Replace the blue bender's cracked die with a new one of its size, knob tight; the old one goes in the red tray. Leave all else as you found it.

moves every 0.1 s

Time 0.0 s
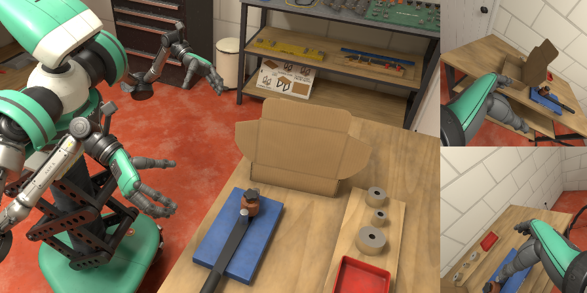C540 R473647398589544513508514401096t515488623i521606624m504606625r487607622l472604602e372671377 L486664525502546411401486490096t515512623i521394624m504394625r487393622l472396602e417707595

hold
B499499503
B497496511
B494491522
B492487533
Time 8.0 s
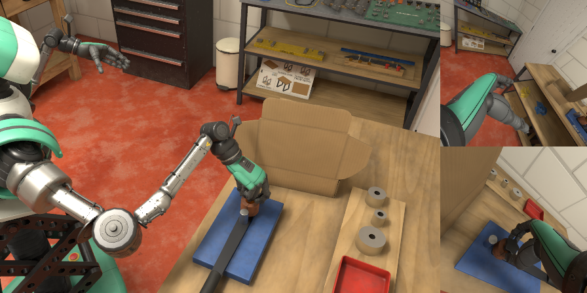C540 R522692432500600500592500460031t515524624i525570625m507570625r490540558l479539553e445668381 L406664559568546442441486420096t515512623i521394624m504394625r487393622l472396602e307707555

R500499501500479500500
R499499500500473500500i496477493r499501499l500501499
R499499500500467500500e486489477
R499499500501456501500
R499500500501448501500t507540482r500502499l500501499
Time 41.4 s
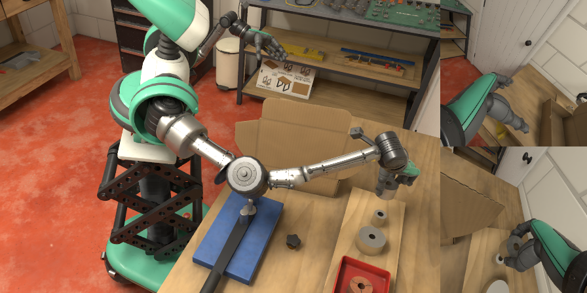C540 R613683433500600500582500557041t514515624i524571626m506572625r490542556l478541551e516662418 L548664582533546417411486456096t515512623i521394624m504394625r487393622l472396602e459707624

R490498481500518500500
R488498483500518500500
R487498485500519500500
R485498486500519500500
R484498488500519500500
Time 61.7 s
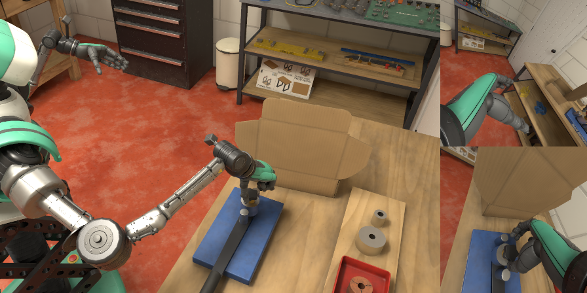C540 R524691437500600499579500562057t504506623i524578625m507578625r490540566l478539559e441665372 L405664556568546442442486420096t515512623i521394624m504394625r487393622l472396602e307707553

R504501527501488501500t512501501e512505520
R515501520501488500500t511510501
R522501507500488500500t505515501
R523501494500488500500t498517500
R516501481500488499500t494513500
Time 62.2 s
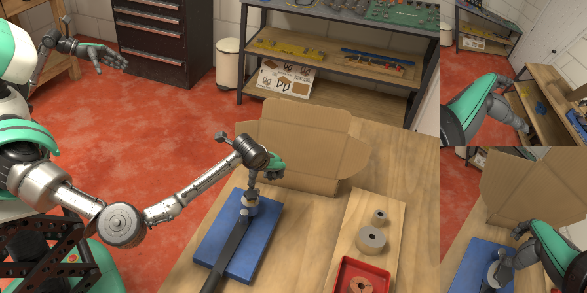C540 R531690444500600500563500577044t525520624i524578625m507578625r490540566l478539559e447666384 L404664558568545443442486420096t515512623i521394624m504394625r487393622l472396602e306707552

R506502474500488499500t491505500
R491502476500488500500t489497500
R478503484500487500500t490489501
R470502497500487500500t495484502
R469501510500488501500t502483502
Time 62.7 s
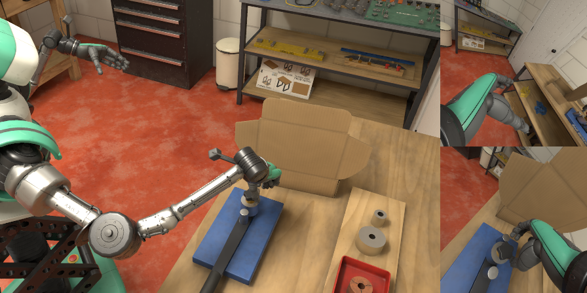C540 R525691435501600500545499589047t501516623i524578625m507578625r490540566l478539559e445666378 L405664556568546442442486420096t515512623i521394624m504394625r487393622l472396602e307707552

R476501522500488501500t509488502
R488501527500488501500t514498501
R504502525500488501500t514507501
R516502518500488501500t508513501
R523501506500488500500t500515500
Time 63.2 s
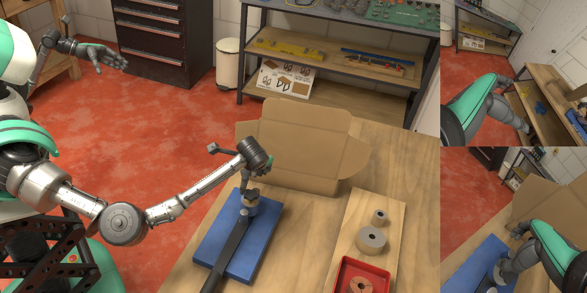C540 R523691446499600500525500597054t529509624i524578625m507578625r490540566l478539559e448667386 L404664557568545443442486420096t515512623i521394624m504394625r487393622l472396602e306707552

R524501493500488499500t492514500
R516503481500488500500t488505500
R503503475500487500500t488497501
R487503476500487500500t490491501
R475503480500488500500t493484502
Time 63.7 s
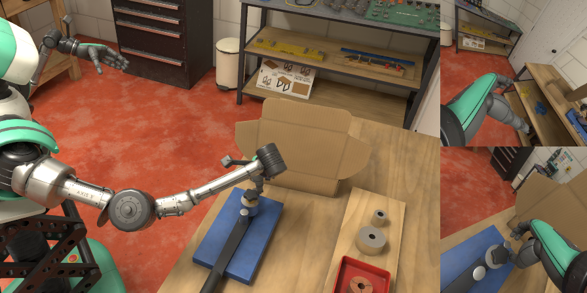C540 R526691439501600501502499600032t506532621i524578625m507578625r490540566l478539559e452664394 L405664557568546442442486420096t515512623i521394624m504394625r487393622l472396602e306707552

R469502491499488501500t501480502
R472501496499489502500t510476504
R489499487499489502500t521476505
R504498476500491501500t532480506
R505498479500496501500t535483505
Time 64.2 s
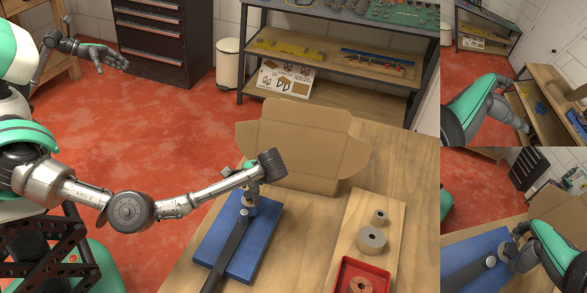C540 R521691433500600501482499598057t513506624i524578625m507578625r490540566l478539559e451663392 L405664557568546442442486420096t515512623i521394624m504394625r487393622l472396602e307707552

R502499492500499500500t518498501
Rt500508500
Rt494510500
Rt493508500
Rt497501500
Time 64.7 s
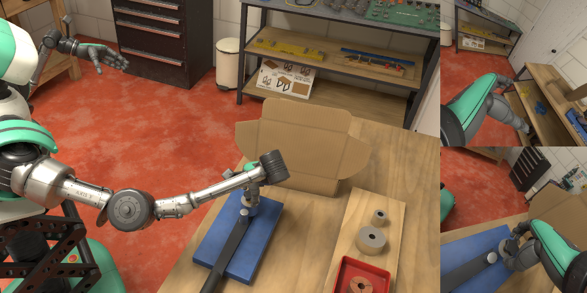C540 R522691433500600500482500598050t516514624i524578625m507579625r490540566l478539559e452662393 L405664557568546442442486420096t515512623i521394624m504394625r487393622l472396602e306707552

Rt499504500i500494500m499494500
R500500499t499509500i500488500m499489500
Rt500512500i500488500m500488500
R500501500t500511500i500491500
Rt500504500i500499500m500499500
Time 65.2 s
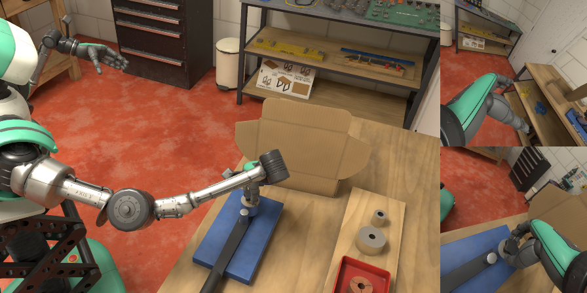C540 R522691433500600500482500598034t515520625i524570626m507570626r490540566l478539559e452662393 L405664557568546442442486420096t515512623i521394624m504394625r487393622l472396602e306707552

Rt501516496i499491498m499493497r500500499l501500499
Rt503532489i498484494m499485493r500500497l501500497
Rt505540483i497477492m499479491
Rr500500497
Rt505540483i496476492m500478491r500500497l500500498
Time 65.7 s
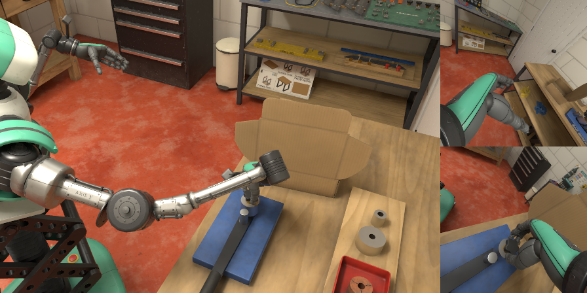C540 R522691433500600500482500598031t515523624i525570625m505569625r490540563l479539557e452663393 L405664557568546442442486420096t515512623i521394624m504394625r487393622l472396602e307707552

Rl500500498
R500500500500506500500r500500497l500501498
R500500500500515500500r500500497l501501498
R500500499500522500500e488508473
R500500499500524500500t508540483r500501498l500501498
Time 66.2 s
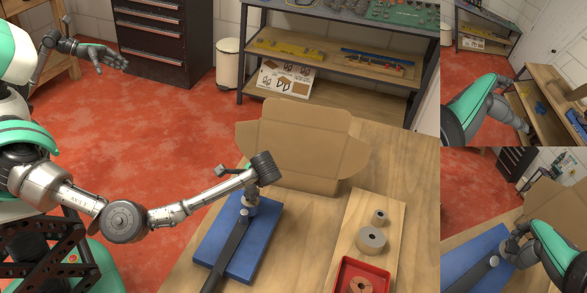C540 R521691433500600500505500600030t509523624i524568625m507570625r491540559l479540553e449665387 L405664557568545442442486420096t515512623i521394624m504394625r487393622l472396602e307707552

R501501499500524500500
R501501499500524500500t514540483r499501498l500500498
R501501499500525499500t515541483i497479493r499501499l500501498
R502501499500525499500
R502501498500521500500t519541483i496480493m497477490r500502499
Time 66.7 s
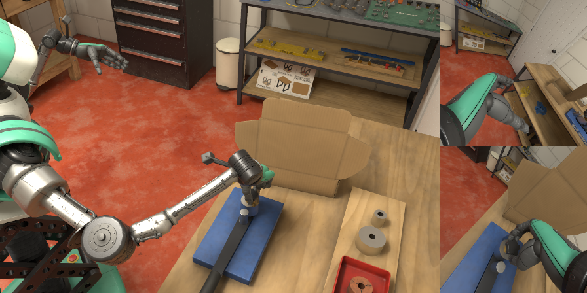C540 R521691433500600500544500590029t504524623i526565625m508570625r490541557l478542551e442666375 L405664557568545442442486420096t515512623i521394624m504394625r487393622l472396602e307707553

R502501498500515500500
R502501498500511500500t523541482m497476490
R502500498500510500500
R501500499500498500500t525542482
hold
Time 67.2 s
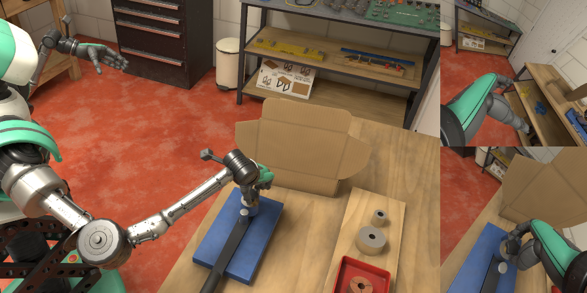C540 R521691433500600501550499587029t506523623i526566625m507570625r490543556l478542551e441666372 L405664557568546442442486420096t515512623i521394624m504394625r487393622l472396602e307707553

Rt525542481i495480492
hold
hold
R500500500499500500500t515525493i497488496m499486495
R500500500499498500500t501502500i500499500m500498500
R500500500499498500500t500499500i500501500m500501500
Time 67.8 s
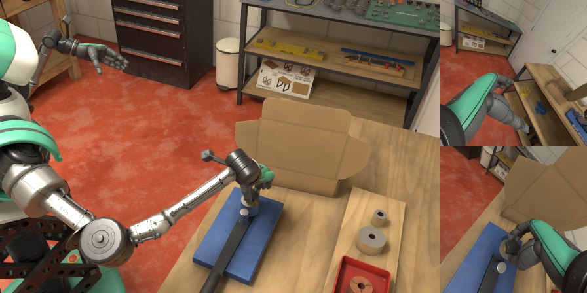C540 R521691433500600500547500588031t506522623i526567625m507570625r490543556l478542551e442666374 L405664557568546442442486420096t515512623i521394624m504394625r487393622l472396602e307707553

R500499500500499500500t500499500i500502500m500501500
Rt501499500i500502500m500502500
R500496499t501498500i500502500m500502500
R500487500t505493500i499507500m500508500r500498502l500499501
R499477500t507489500i499512500m499512499r500498506l501498505
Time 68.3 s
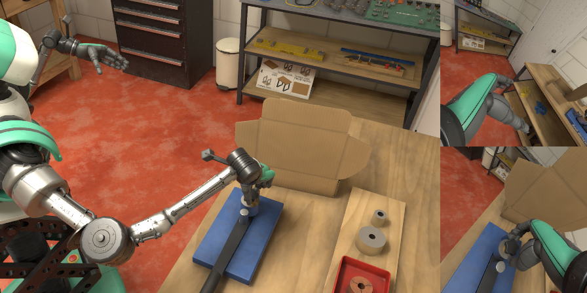C540 R521689433500600500546500589039t507519624i526571625m507575626r490542556l478542551e442666374 L405664557568546442442486420096t515512623i521394624m504394625r487393622l472396602e307707553

R495468500500502498500t507487501i498516500m499515500r500500505l500498504
R490462499501505495500t505489501i499514500m499512500r500499503l500498506
R482464497502509492500m500506500r500500502l500499504
R476470495503511490500m500501500r500500502l501499504
R472474496504512489500t501500500r500500502
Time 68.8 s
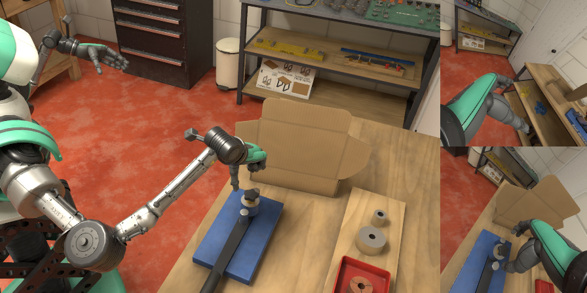C540 R515671432511599502556492582071t514504625i524589626m506590625r490541563l478539558e436659365 L405664557568546442442486420096t515512623i521394624m504394625r487393622l472396602e307707553

R472475497504512489500m500499500r500500502
R474476498503511490500r500500502
R477479498503510491500r500500502e465463480
R482484499503508493500e472473487
R488489498502506495500
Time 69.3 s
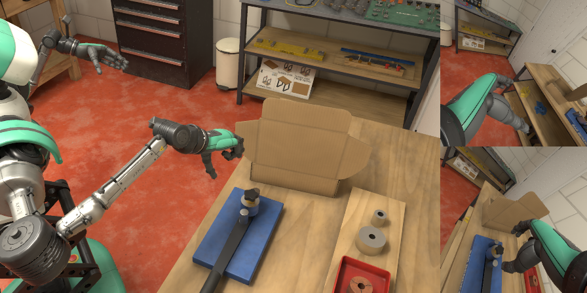C540 R503659431530595504568476569070t515504625i524589625m506589625r490541565l479539559e418640351 L405664557568545442442486420096t515512623i521394624m504394625r487393622l472396602e307707552

R494495499501503498500
hold
hold
hold
hold
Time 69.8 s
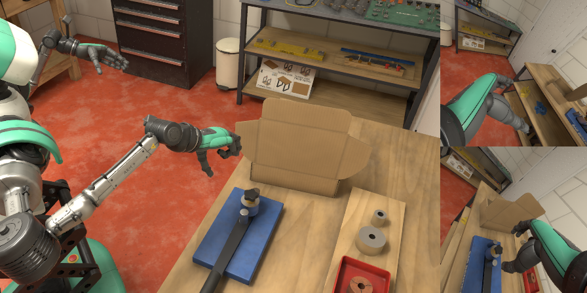C540 R501658431532595504569474567070t515504625i524589625m506589625r490541566l479539559e415637350 L405664557568546442442486420096t515512623i521394624m504394625r487393622l472396602e307707552

hold
hold
hold
hold
hold
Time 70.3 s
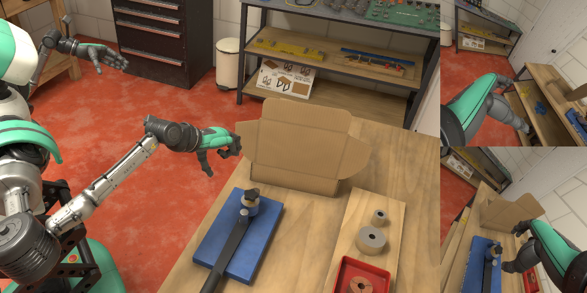C540 R501658430532595504569474567070t515504625i524589625m506589625r490541566l479539559e415637350 L405664557568546442442486420096t515512623i521394624m504394625r487393622l472396602e307707552

hold
hold
hold
hold
hold
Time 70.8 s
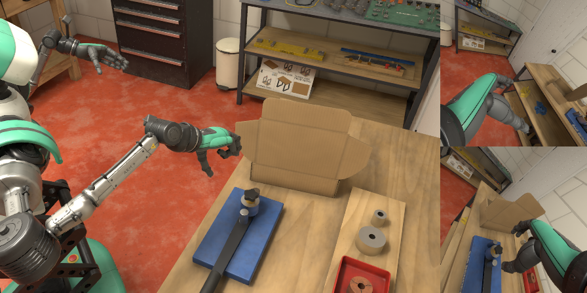C540 R501658430532595504569474567070t515504625i524589625m506589625r490541566l479539559e415637350 L405664557568546442442486420096t515512623i521394624m504394625r487393622l472396602e307707552

done
